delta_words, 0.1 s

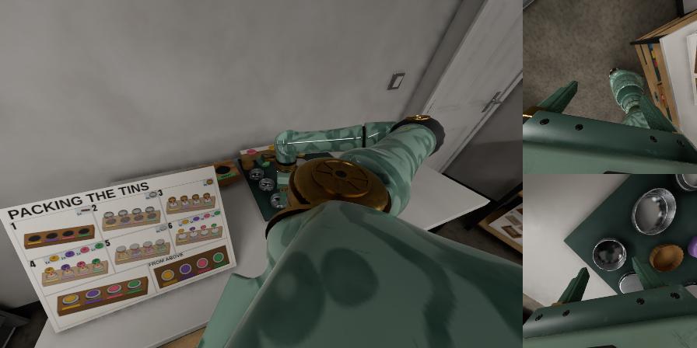R 79 466 462, 0 100 0, 10 -1 100, 78. L -392 205 -272, 0 100 0, 34 0 94, 110. Base. Head -70 39. Camera 534, 0 63 78, 100 0 0

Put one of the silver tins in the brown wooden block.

R away 1 tipaway 0 L away 1 tipaway 0 B500501505 E501500
